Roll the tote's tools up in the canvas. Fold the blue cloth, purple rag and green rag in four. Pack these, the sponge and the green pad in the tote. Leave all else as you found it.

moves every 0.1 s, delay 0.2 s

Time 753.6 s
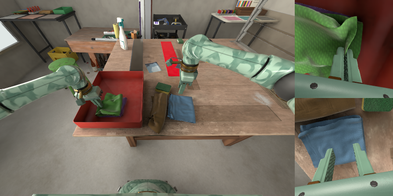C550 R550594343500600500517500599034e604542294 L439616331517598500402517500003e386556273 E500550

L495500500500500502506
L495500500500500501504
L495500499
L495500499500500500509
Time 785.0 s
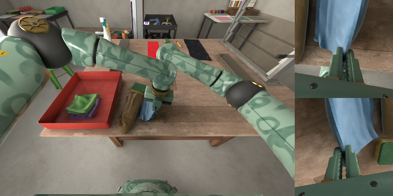C550 R522600346493600501402493517007e581557299 L514601317493600501598507483007e453521302 E500550

R498479500 L497479500
R498479500 L498478500
R498479500 L498479500
R498479500 L498479500
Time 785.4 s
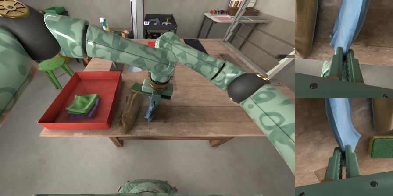C550 R520592346493600501402493517007e580551301 L513593317493600501598507483007e450515301 E500550

R499482500 L499483500
R499487500 L499487499
R499493499 L499493499
hold
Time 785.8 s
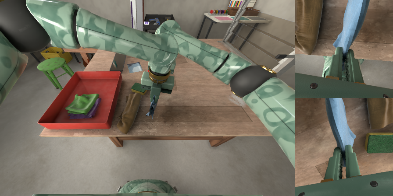C550 R520584346493600501402493517007e579546302 L512585317493600501598507483007e449510299 E500550

hold
hold
hold
hold
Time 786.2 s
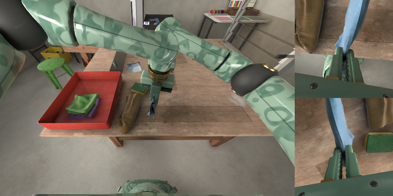C550 R519583346493600501402493517007e579545302 L512584317493600501598507483007e449509299 E500550

hold
hold
hold
hold
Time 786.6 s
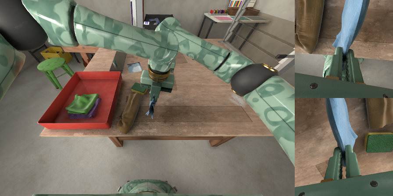C550 R519583346493600501402493517007e579545302 L512584317493600501598507483007e449509299 E500550

hold
R500499500
hold
hold
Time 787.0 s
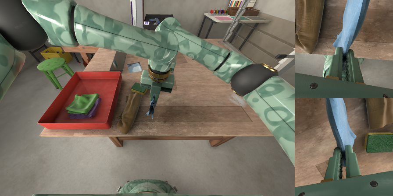C550 R519583346493600501402493517007e579545302 L512584317493600501598507483007e449509299 E500550

hold
hold
hold
hold
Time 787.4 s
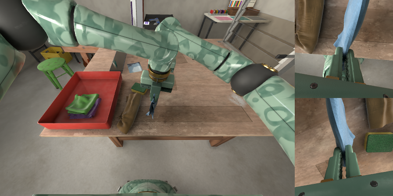C550 R519583346493600501402493517007e579545302 L512584317493600501598507483007e449509299 E500550

hold
hold
hold
hold
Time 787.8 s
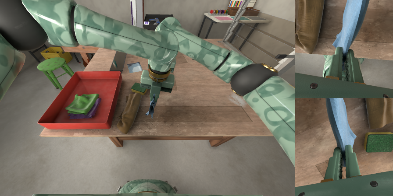C550 R519583346493600501402493517007e579545302 L512584317493600501598507483007e449509299 E500550

hold
hold
hold
R501495500500503500500 L498494501500504500500
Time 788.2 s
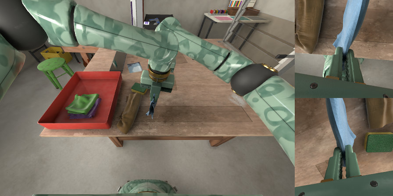C550 R519583346493600501402493517007e579545302 L512584317493600501598507483007e449509299 E500550

R502489500500506500500 L496488503500507500500
R503481500500511500500 L493481505500511500500
R503477501500514499500 L492477506500514500500
R502477501500516499500 L489477508500516500500
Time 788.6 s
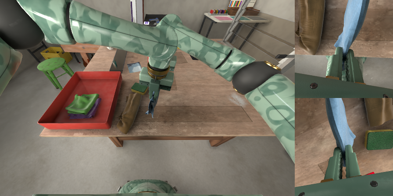C550 R520580346493600502403493523007e579543302 L511581318493600501597507477007e448509299 E500550

R501479502500516500500 L487479509500516500500
R501483502500517500500 L486483510500517500500
R500486502499518500500 L485486510500518501500
R499488501500518500500 L484488511501518501500
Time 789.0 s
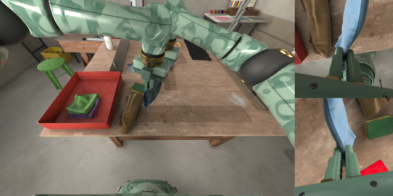C550 R521571347494600503411493544007e580535303 L506572322494600503589507455007e442507298 E500550

R498489501500518500500 L485489512501518501500
R498490500501518500500 L486491512501518501500
R498492500501518500500 L486492513500518501500
R498494500501518501500 L486493513500518501500
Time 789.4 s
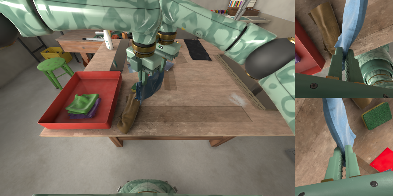C550 R520567348495600505425493566007e579529302 L500567327494600505574508434007e436508298 E500550

R498494500501518501500 L486494513501518501500
R498495499500518500500 L488496513501518500500
R497495498500518500500 L489496514501518500500
R496496499500518500500 L489497514500517500500
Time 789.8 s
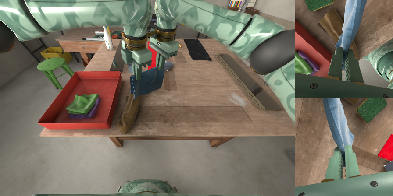C550 R520564348495600507445491583006e579525302 L494565332495600507554509416007e432511298 E500550

R496497499500517500500 L489497515500517500500
R496498498500518500500 L489498515501518501500
R496499497501518500500 L491498515501518501500
R495499497501518500500 L492499514501518500500
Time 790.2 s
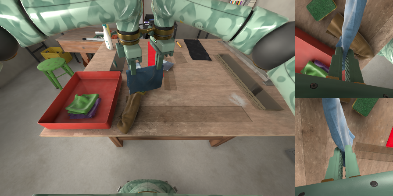C550 R518563348497600508468492594006e577522302 L489564338498600508531508405007e428515299 E500550

R495499498501517500500 L492499514501517500500
R495499498501514500500 L493500512501514500500
R497499498501510500500 L496499509501510500500
R499499498500505500500 L498499504501506500500
